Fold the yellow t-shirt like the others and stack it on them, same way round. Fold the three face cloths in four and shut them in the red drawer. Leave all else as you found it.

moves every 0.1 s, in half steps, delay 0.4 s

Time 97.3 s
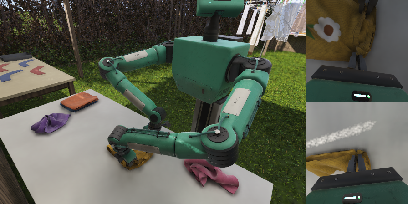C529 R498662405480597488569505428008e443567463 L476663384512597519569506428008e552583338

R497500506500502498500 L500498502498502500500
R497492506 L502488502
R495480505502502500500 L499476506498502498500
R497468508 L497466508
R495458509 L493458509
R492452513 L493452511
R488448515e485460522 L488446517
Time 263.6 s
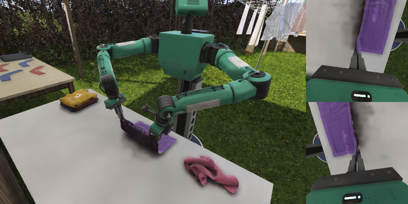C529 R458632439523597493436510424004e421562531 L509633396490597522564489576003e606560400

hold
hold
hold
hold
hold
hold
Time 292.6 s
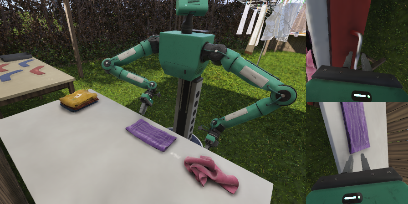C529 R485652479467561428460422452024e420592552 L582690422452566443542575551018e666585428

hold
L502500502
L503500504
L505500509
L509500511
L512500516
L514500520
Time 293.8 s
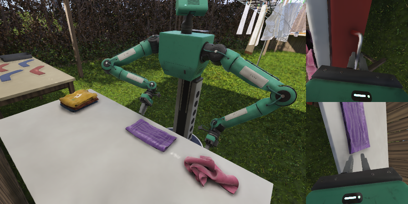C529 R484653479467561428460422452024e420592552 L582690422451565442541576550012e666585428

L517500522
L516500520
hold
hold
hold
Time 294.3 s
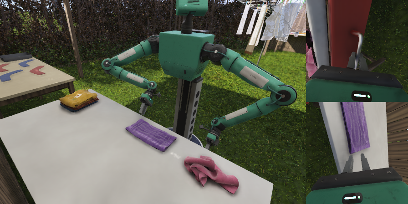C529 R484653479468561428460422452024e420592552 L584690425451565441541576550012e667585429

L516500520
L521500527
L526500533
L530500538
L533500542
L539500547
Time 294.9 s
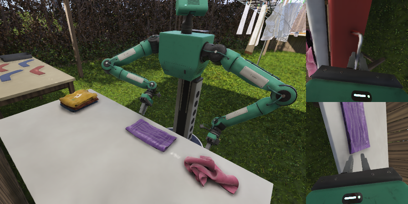C529 R484653479468561428460422452024e420592552 L585690426451565441541576550012e668585430

L542500551
L544498556
L545498558
L547498558
L547498560e505500507
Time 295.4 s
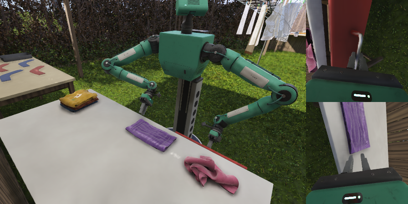C529 R484653479468561428460422452024e420592552 L591690433451565441541576550012e670584431

L547498560
L545498558
L546498556
L540498551
L537498547
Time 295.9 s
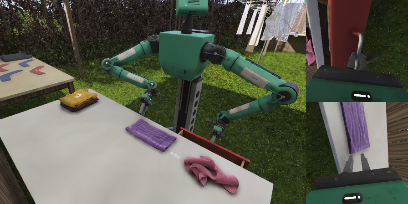C529 R484652479467561428460422452024e420592552 L601690445451565441541576550012e672585434

L533498540
L528498536
L519498524
hold
L510498513
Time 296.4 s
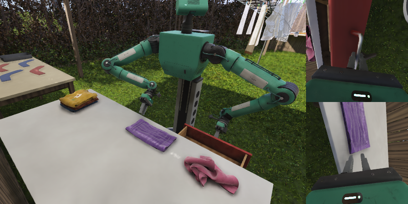C529 R484653479467561428460422452024e420592552 L610690455451565441541576550012e674586436

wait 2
L514498518
L516498520
L517498522
L517498522
L517498522
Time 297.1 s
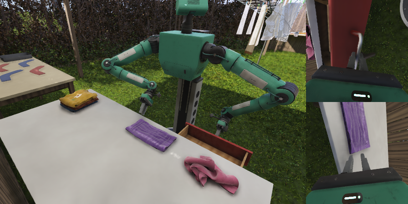C529 R484653479467561428460422452024e420592552 L613690458451565442541576550012e674587437

L517498522
L517498522
L517498522
L517498522
L517498522
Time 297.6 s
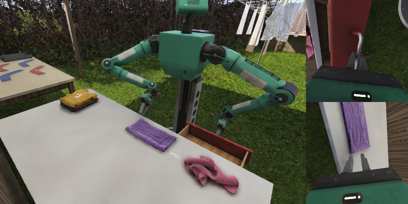C529 R484653479468561428460422452024e420592552 L615690461451565441541576550012e675587438

L517498522
L517498522
L517498522
L517498522
L517498522
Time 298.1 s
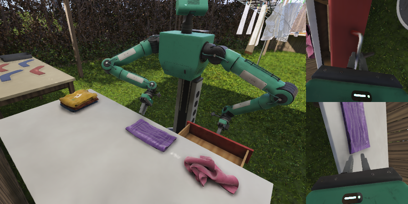C529 R484653479468561428460422452024e420592552 L616690463451565441541576550012e675588438

L517498522
L517498522
L517498522e498504498
L517498522
L516498520
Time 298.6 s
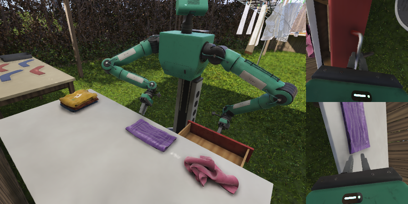C529 R484653479467561428460422452024e420592552 L618690465451565441541576550012e675588439

L517498522
L517498522
L517498522
L517498522
L517498522
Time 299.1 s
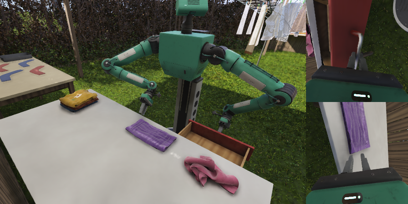C529 R484653479468561428460422452024e420592552 L621690468451565441541576550012e675590439

L517498522
L517498522
L517498522
L517498522
L517498522
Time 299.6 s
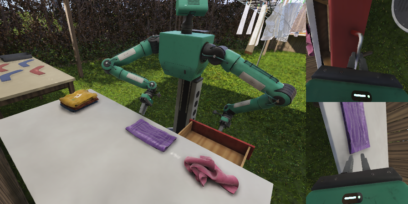C529 R484653479468561428460422452024e420592552 L623690470451565441541576550012e675590440

L517498522
L517498522
L517498522
L517498522
L517498522
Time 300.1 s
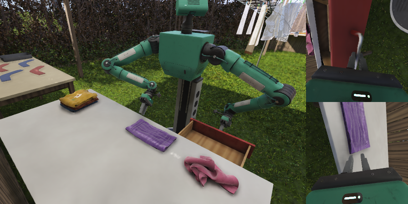C529 R484653479468561428460422452024e420592552 L625690473451565441541576550012e676591441

L517498522
L515498522
L515498522
L515498522
L517496522
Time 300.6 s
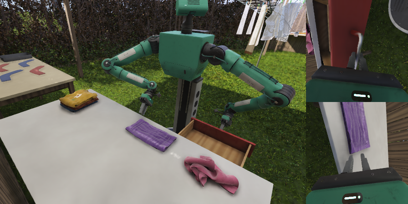C529 R484653479468561428460422452024e420592552 L627690475451565441541576550012e676592442

L517498522
L517496522
L517496522
L515496522
L515496522
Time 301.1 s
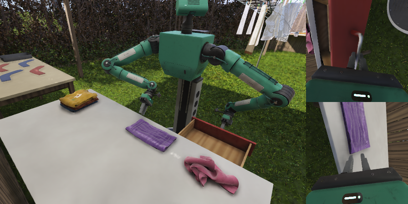C529 R484653479468561428460422452024e420592552 L629690477451565441541576550012e676593443

L517496522
L517496522
L517496522
L517496522
L517496522
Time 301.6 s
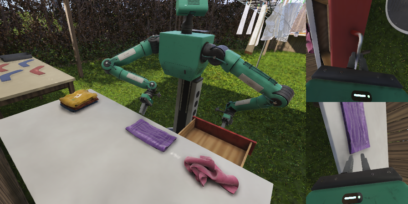C529 R485653479467561428460422452024e420592552 L631690480451565441541576550012e677594444

L515496522
L515496522
L517496522
L517496522
L517496522
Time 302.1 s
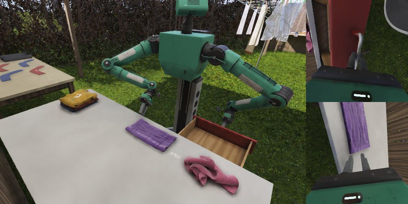C529 R484653479467561428460422452024e420592552 L633690482451565441541576550012e677595445

L517496522
hold
hold
L500498502500500500500
hold
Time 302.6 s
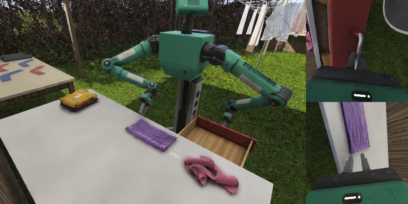C529 R484653479468561428460422452024e420592552 L635690485451565441541576550012e677596446

hold
hold
L500498502
hold
hold
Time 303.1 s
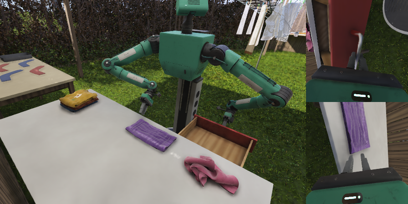C529 R485652479468561428460422452024e420592551 L635689485451565441541576550012e677596446

hold
L498498500500500500522
hold
hold
hold
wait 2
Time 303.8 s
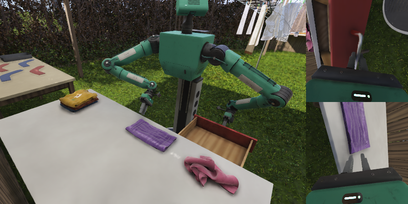C529 R485652479467561428460422452024e420592552 L635689485451565441541576550015e677596446

hold
hold
L502500504500502498500
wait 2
R500498502500500500532 L503496506
R500492498502498496500 L517484522500500498500
R501486492507494495500 L531466540
R504482486509492493500 L535444543498500502500
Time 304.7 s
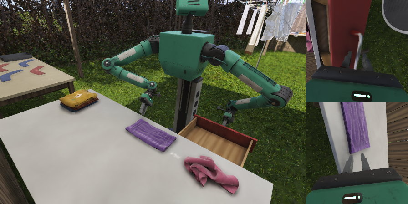C529 R485653479467561428460422452024e420592552 L635690485451565442542576550034e677596446

R506480483511490493500 L528426538495500505500
R504478480513490492500 L517412528491500509500e523468511
R504478480515488492500 L504406515487500510500
R504480480513486492500 L481418490485500510500
R504484480513486494500 L456436464487500510500
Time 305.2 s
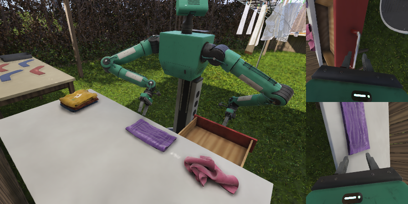C529 R485650477472565430459426447056e418588551 L640682491452565442542576550034e680594448

R500488480513486495500 L438464446491500507500
R501490478510484497500 L429488435496500503500
R501494478510482499500 L428496433496500503500
R498494480510482499500 L429498435
R498496480510482499500e498456484 L429498435498500502500
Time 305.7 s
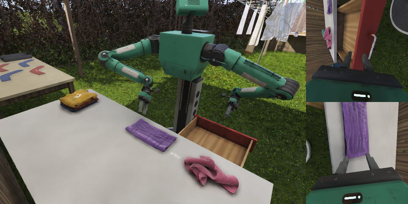C529 R486645471485576436462436433056e416577548 L638661491447555436535584542034e683585447

R498496480510482499500 L427496435
R500496480510482499500 L427496439
R500496482510482499500 L427494441502498498500
R498494482510484499500 L425494441504496497500
R498494482510484499500 L425494441504498497500
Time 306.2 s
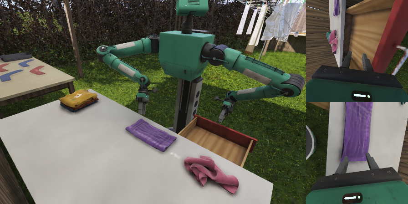C529 R486644464496582443473444422056e415567544 L618659472445551434533586539034e681577441

R498496480510482499500 L427494441504498497500
R498496480510482499500 L427494441504498497500
R498496482510482499500 L424492442504496497500e476518479
R498494482510482499500 L426492445506496497500
R496494479510484499500 L429492453510492497500
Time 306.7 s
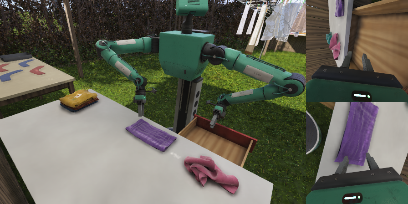C529 R486643458505587452486453413056e417557538 L598659455448554434534584542034e679574437

R498494480510484499500 L435490468517486496500
R498494482510482499500 L442488483523480497500
R498496482510482499500 L446488494525476497500
R498494482510482499500 L448488498525476497500
R498494482510482499500 L450488500527476497500
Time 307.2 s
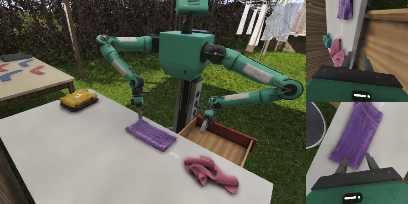C529 R485642452513592462501462408056e421548532 L577657439452560436534580549034e673579432

R498494482510484499500 L450488500527478497500
R498494482510484499500 L450486500527478497500
R498494482510482499500 L450486500527476497500e433530474
R498496482510482499500 L449488502527476497500
R498496482510482499500 L447486502527476497500e428522475
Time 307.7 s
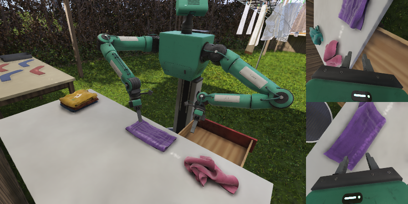C529 R485641446520595475517472406056e424546526 L562654435467575443524565572034e660591427

R498498484510482499500 L449486504527476497522e428516475
R502502484508482501500 L451490508522476499500
R504504486508482503500 L454492515520472502500
R508506487508482503500e526510471 L457496519517470506500
R509510489505482505500e528512469 L461498521513470508500
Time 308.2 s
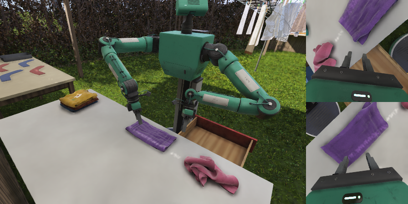C529 R484640440523597489533481407056e428550520 L547651435481589458507544590034e643600420

R509512489503482504500e526512471 L461500523511468509500
R511512489505482505500 L459500525513468508500
R509512489505480505500 L459498525513468508500
R509514489505480505500 L459498523513468508500
R509514489505482505500 L459498523513468508500
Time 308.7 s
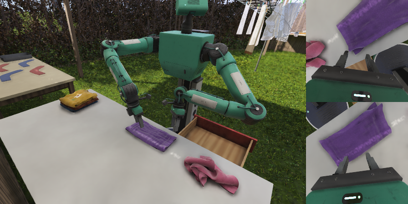C529 R486642435522598501550490414056e436554511 L534650439488595472478525594056e624609419

R511516489505482505500 L459498525513468510500
R509522491504482502500 L461502525513470510500
R509530491504482502500 L461508523511470507500
R509538493502486502500 L463520522507470505500
R507540495500490502500e526528483 L470534518503474504500
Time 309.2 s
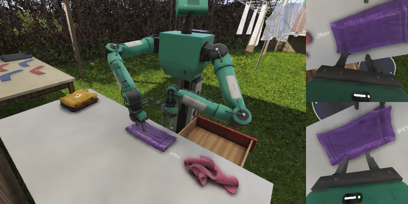C529 R489646432517598510564496423056e442557505 L523650444488597480451512586056e614617423

R504534498500492500500e519522490 L478540515502478502500
R504522498498494500500e513518494 L484536512500484500500
R504512500 L493522507500492500500
hold
hold
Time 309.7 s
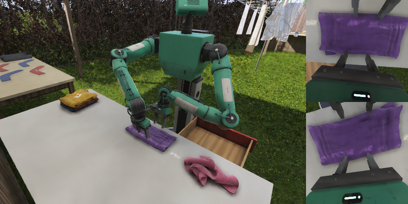C529 R491656429513598515575500434056e450564499 L513655450487598486428501570056e605625430

hold
hold
hold
R502504504500500502500 L492500497
R502510504 L487502494
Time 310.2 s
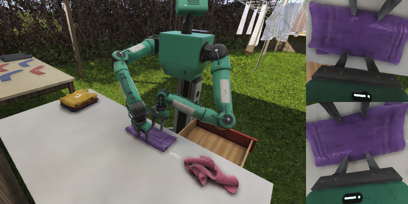C529 R492659428513598515577500436056e451566499 L511660451488598485423500564056e604628433

L490502497
R500500502 L496498500500500502500
hold
hold
hold
R500500502 L500502502
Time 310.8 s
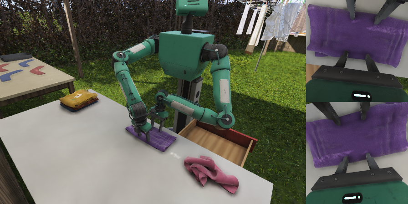C529 R492661428512598515576500436056e452567498 L509660450488598485423500564056e603628433

R502504504 L500504502
R502504504 L500504502
R502504504 L500504502
R502504504 L500504502
R502504504 L498502502
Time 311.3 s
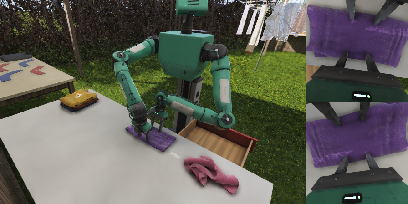C529 R492661428512598515576500436056e452567498 L509661450487598485423500564056e603628433

R500504504 L498502500
R500504504 L500504500
L500504502
R502504504500500500490 L500504502500500500491
R502504504500500500490
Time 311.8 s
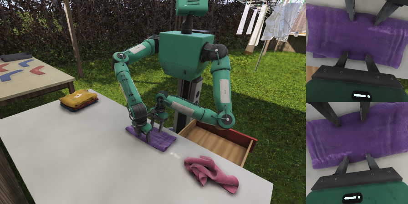C529 R492662429512598515576500436056e452568498 L509662450487598485423500564056e603628433

hold
L500502502
R500504502500500500494 L500504502500500500494
hold
hold
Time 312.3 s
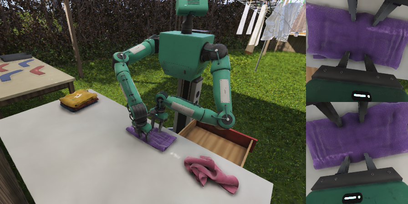C529 R492662429512598515576500436046e452568498 L509663450487598485423500564047e603629433

R502506504
R502504504500498500492 L500504502500500498492
hold
R500504502500500500493 L500504502500500500492
hold
R502504504500500500492 L502502502500500500493
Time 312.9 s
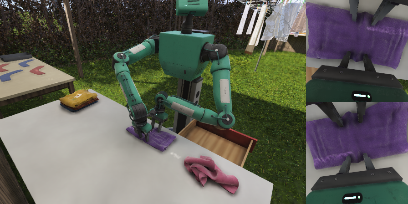C529 R492662429512598515576500435041e452568498 L509663450487598485423499564042e603629433

hold
R500504504500500500492 L500504502500500500490
L500504502500500500490
R502506504500500500493 L502504502500500498493
R502504504500500498493 L502504502500500498493
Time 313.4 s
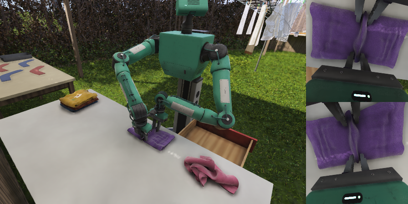C529 R492662429512598515577501436020e452568498 L509663450487598485423499564021e603629433

R502504504500500498495 L500506502500502500494
R502506504500500500495 L500504502500502500494
R502504504500500500495 L502504502500500500495
R502504504500500500495 L502504502500500500495
L500504502500500500495
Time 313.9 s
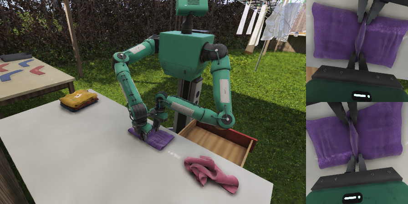C529 R492662429512598515577500436010e452568498 L509663450488598485423500564011e603629433

hold
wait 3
R502490504 L502490502
R500474504 L502474502500500498500
R500458502500498500500 L500458502500498498500
R500446502 L500446502
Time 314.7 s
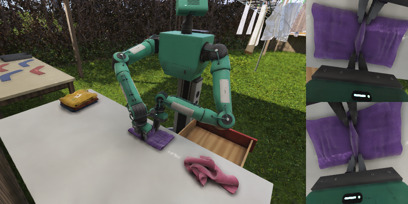C529 R492662429512598514577500436009e452568498 L509663450487598485423499564010e603629433

R500440504502498500500e494466501 L502442504500498500500e480478479
R500438504e494462501 L502438504e479458461
R500438504e492464503 L502438502e478442449
R500438504500504498500e489466507 L502438502500502498500e478434447
R497438506500506498500 L502438504500506498500e480428447
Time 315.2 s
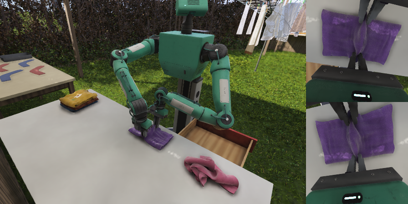C529 R492654429512598514577500437008e450564499 L509655450488598486423500564009e601627432

R497440508500506500500 L502438504500506500500e484426450
R497440510500506500500 L502438504500506500500e485424454
R497440512500508500500 L504440502500508500500e489420456
R494452513500516500500 L504452502502518500500e498426464
R492468517500526500500 L504466502502526500500e508438471
